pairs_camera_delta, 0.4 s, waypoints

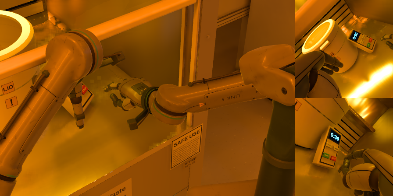R -63 24 1261, -26 47 85, -51 -81 29, 0, tips 33 78 94, 29 110 116, 6 29 74, -8 26 68, -19 28 64. L -166 17 1011, 0 77 63, 55 53 -64, 93, tips 15 10 122, 21 -103 119, 4 -105 123, -13 -106 119, -28 -102 98. Camera 1835, 0 -77 -63

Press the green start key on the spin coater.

R: position x=+48 y=+0 z=-43 rotation rx=-0.2 ry=+0.3 rz=-0.3 thumb thumb_x=+0 thumb_y=+0 thumb_z=+0 index index_x=+0 index_y=+0 index_z=+0 middle middle_x=+0 middle_y=+0 middle_z=+0 ring ring_x=+0 ring_y=+0 ring_z=+0 little little_x=+1 little_y=+0 little_z=+0 | L: position x=+0 y=+0 z=+0 rotation rx=+0.0 ry=-0.1 rz=+0.1
